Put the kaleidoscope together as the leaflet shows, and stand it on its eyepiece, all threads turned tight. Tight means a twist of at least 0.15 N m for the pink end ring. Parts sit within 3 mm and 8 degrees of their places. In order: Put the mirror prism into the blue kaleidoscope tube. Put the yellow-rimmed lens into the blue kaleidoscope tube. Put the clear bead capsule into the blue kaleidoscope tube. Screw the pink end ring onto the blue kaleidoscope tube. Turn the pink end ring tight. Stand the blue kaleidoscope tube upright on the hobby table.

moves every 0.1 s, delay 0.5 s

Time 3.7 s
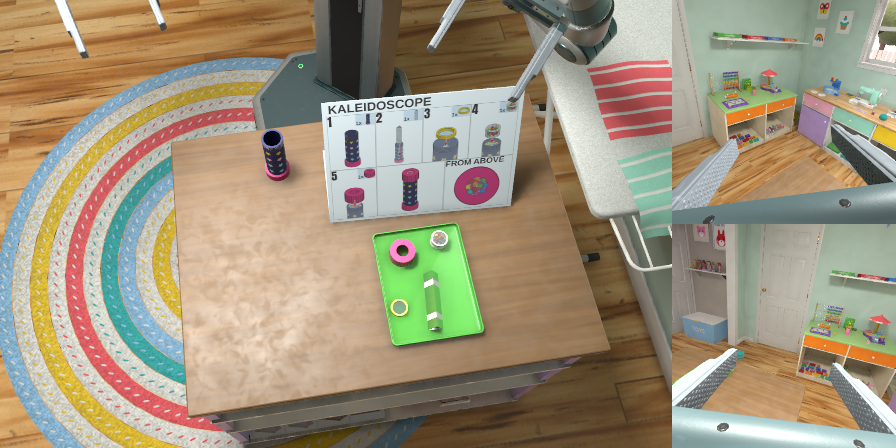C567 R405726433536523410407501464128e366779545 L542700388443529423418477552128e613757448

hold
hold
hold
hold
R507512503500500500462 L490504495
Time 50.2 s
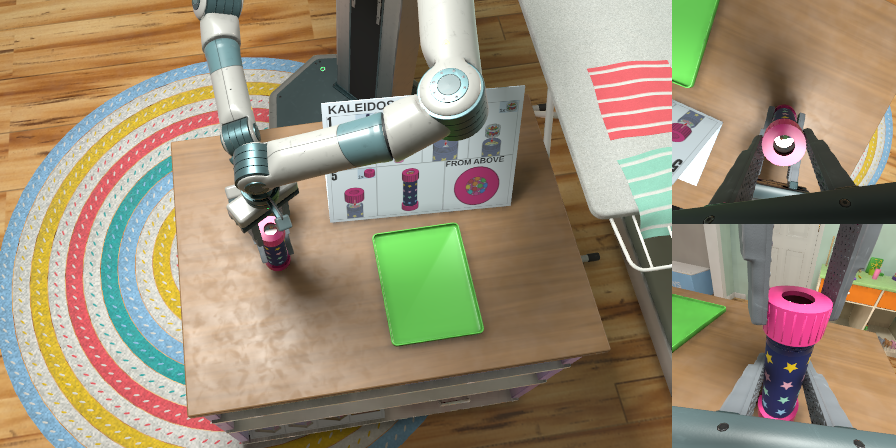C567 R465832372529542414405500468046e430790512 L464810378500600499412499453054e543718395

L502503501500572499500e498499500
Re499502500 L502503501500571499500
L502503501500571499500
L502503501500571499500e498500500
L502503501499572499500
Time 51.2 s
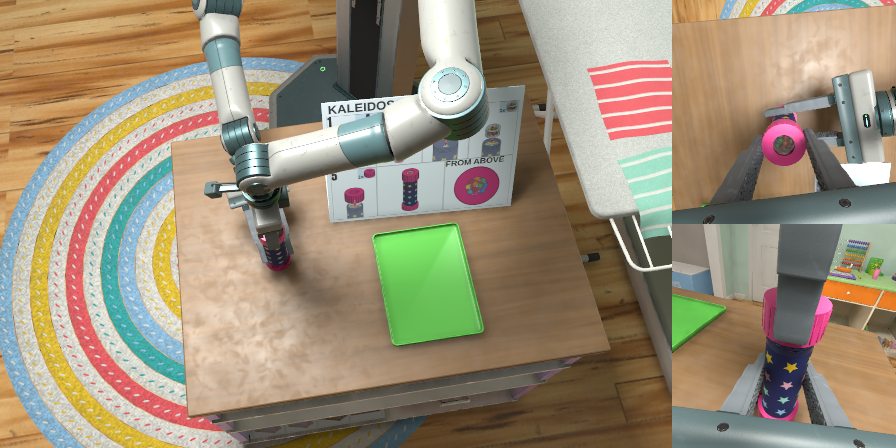C567 R465832372529542414405500468046e430790512 L463811378499600500498500600054e543718395

L501503500499572499500
L502503500499572499500
L502503500499572500500e499497500
L501503500499571500500
L501503500499571500500
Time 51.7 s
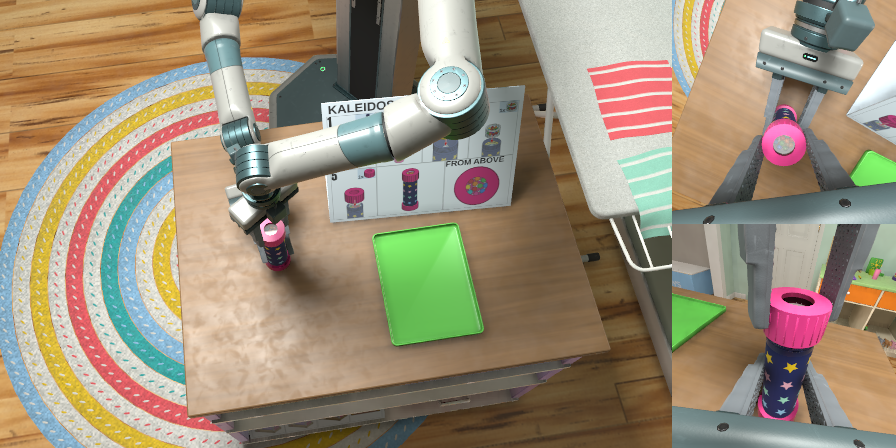C567 R465832372529542414405500468046e430792512 L463811378499600501585500553054e543718395

L501503500499571500500
L501503500499568500500
L501503501499549500500
L501502501499527500500
hold
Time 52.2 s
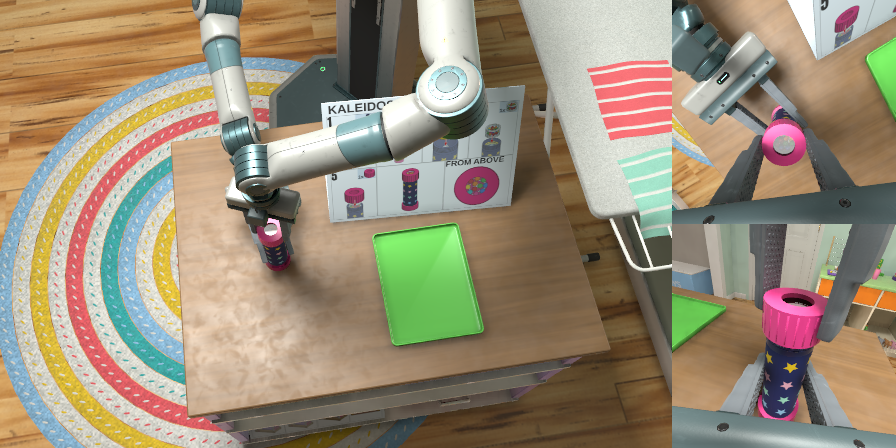C567 R465832372529542414405500468046e430791512 L464811378500600501589501455054e542717395

hold
hold
hold
L501502501500477500510
L501502501500454500500e500499500
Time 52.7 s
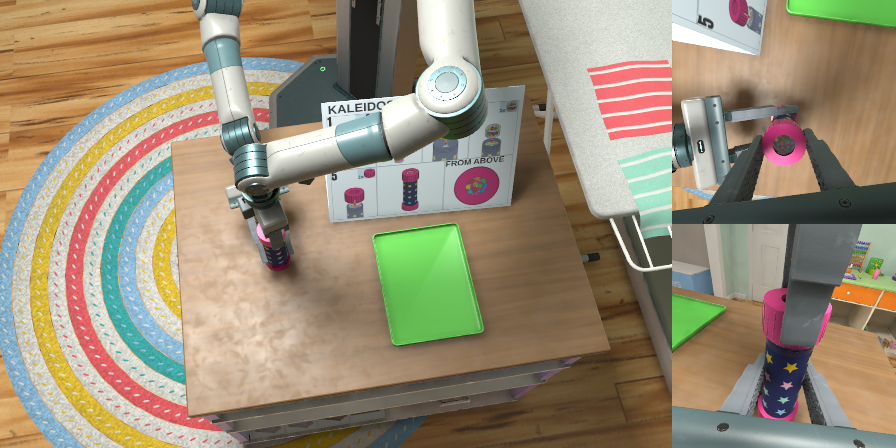C567 R465832372529542414405500468046e430791512 L464811378500600500537500407054e542718395

L500502500500435500500
L499500501499429500500
L499500501500428500500
L500500501500428500500e499500500
L500500501500428500500
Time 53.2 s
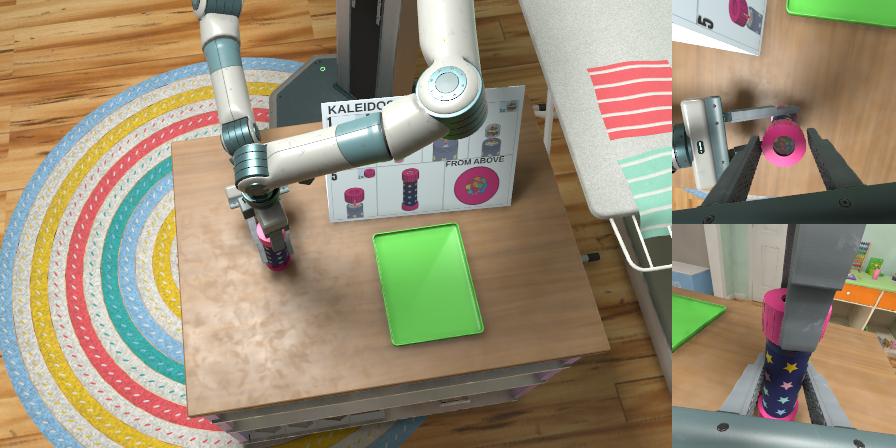C567 R465832372529542414405501468046e430791512 L464812378500600500554500416064e543718395

L500500501500428500500
L500500502500427500500
L500501501499427500500e500499500
L500500501499427500500
L500500501499428500500
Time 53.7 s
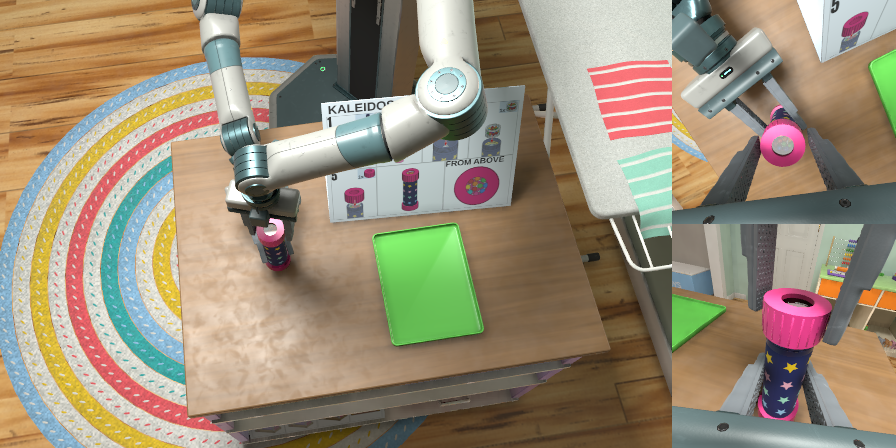C567 R465832372529542414405501468046e430791512 L464811378500600500600500503064e542718395

L500500501500428501500
L500500501500428501500e501500500
L500500501500428501500
L500500502500428500500
L500501502500428500500
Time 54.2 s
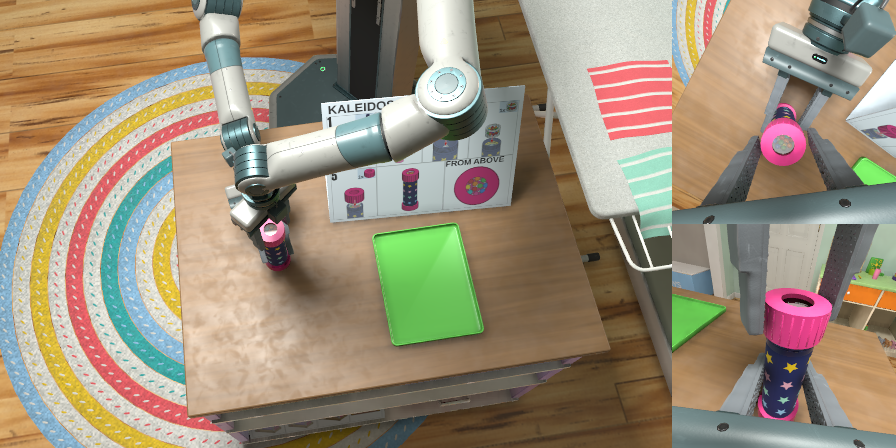C567 R465832372529542414405500468046e430791512 L464811378500600500547500588064e542718395

L500501501500427500500e499501500
L500500501500427500500
L500500501500427500500
L499500501500428500500e499499500
L500501501500428500500
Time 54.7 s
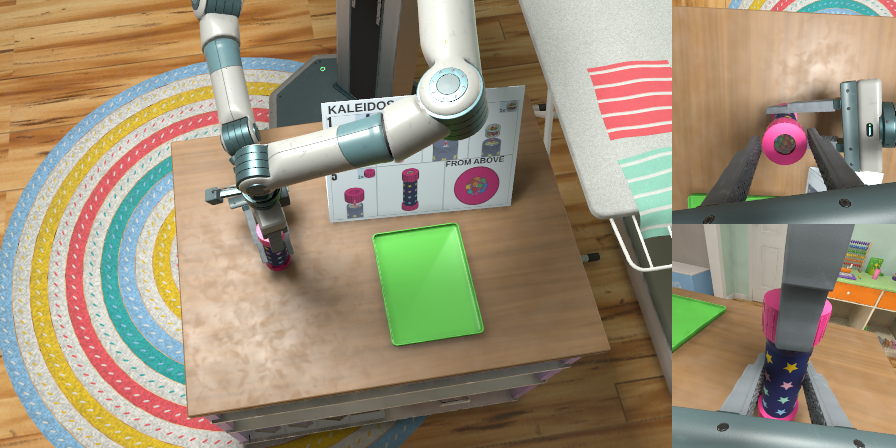C567 R465832372529542414405501468046e430791512 L464811378500600500448500585064e543719395

L500500501500428500500
L500500502500428500500
L500500502500428500500e499501500
L500501501500428500500
L500500501500428500500
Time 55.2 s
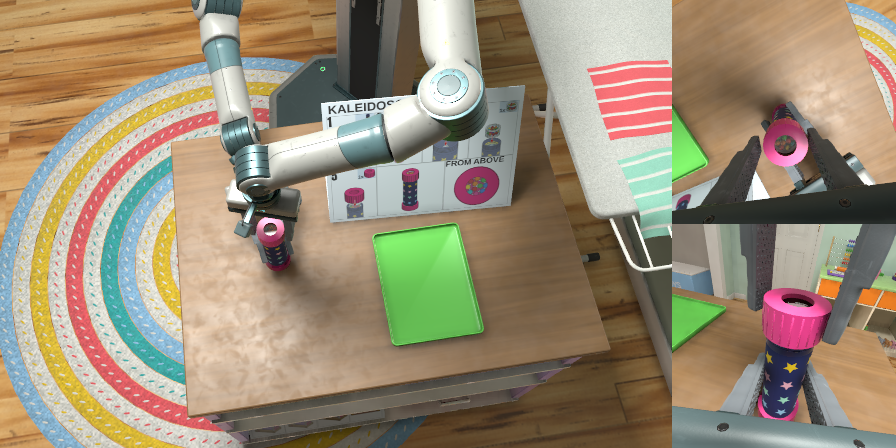C567 R465832372529542414405500468046e430791512 L464812378500600500400500497064e543719395

L500500501500444500500
L500500501500467500500
hold
hold
hold
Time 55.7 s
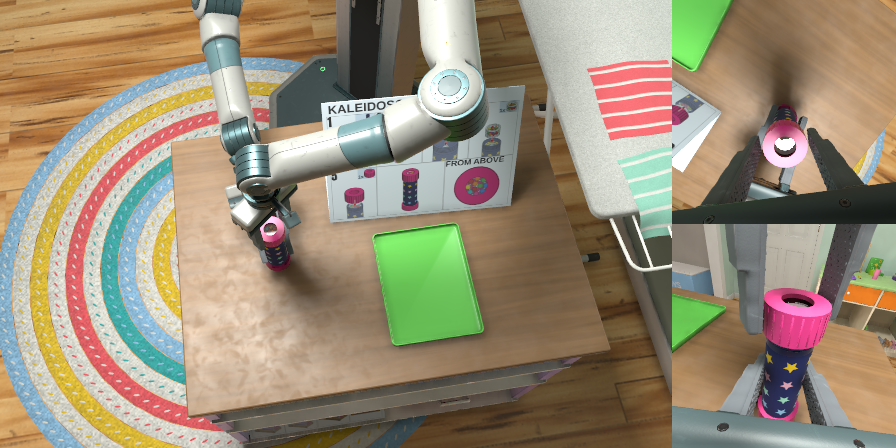C567 R465832372529542414405501468046e430790512 L464812378500600500461500408064e543720395

hold
hold
hold
L499500502
hold
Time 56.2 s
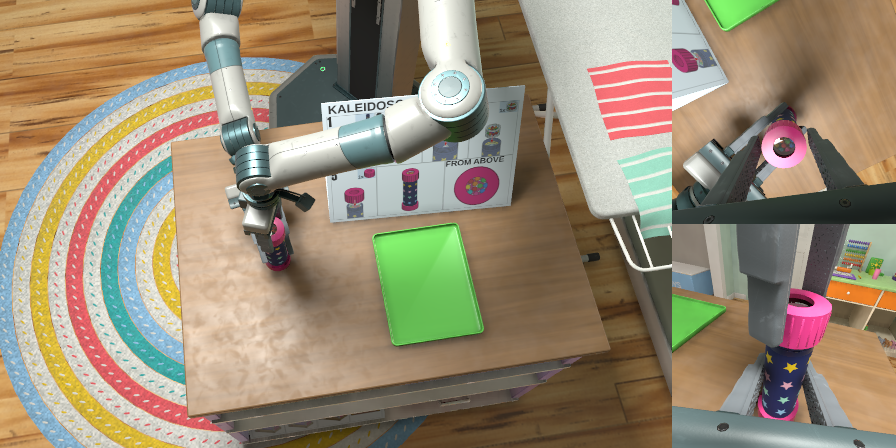C567 R465832372529542414405501468046e430790512 L464812378500600500479500402064e544720395

hold
L499500501
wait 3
L500501501500523500460e498497500
Re500501500 L500501501500546499460
L500501501500564500460
L500500502500570500490e499499500
L500500502500572500490
L500500502499573500490
